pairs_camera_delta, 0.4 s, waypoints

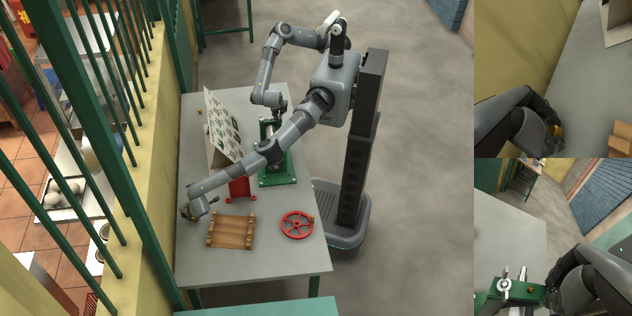R 193 -198 1996, 8 67 74, 37 -70 61, 13, tips 15 31 123, 24 57 123, 6 65 125, -14 42 57. L -194 267 1867, 8 68 73, 72 47 -52, 14, tips 17 -29 124, 25 -60 125, 6 -57 125, -13 -40 66. Base. Camera 1547, -9 -68 -73

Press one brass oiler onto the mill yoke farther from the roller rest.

R: position x=+0 y=+1 z=-1 rotation rx=-1.5 ry=-11.7 rz=-12.7 grip=-1 thumb thumb_x=+0 thumb_y=-1 thumb_z=+0 index index_x=+0 index_y=-1 index_z=+0 middle middle_x=+0 middle_y=+1 middle_z=+0 ring ring_x=+0 ring_y=+0 ring_z=+1 | L: position x=+1 y=-7 z=-7 rotation rx=+0.1 ry=+0.7 rz=+0.7 grip=-14 thumb thumb_x=+0 thumb_y=-10 thumb_z=-2 index index_x=+0 index_y=+5 index_z=-2 middle middle_x=+0 middle_y=+5 middle_z=-2 ring ring_x=+0 ring_y=+0 ring_z=-5 | base forward=+0 left=+0 turn_left=+0.0
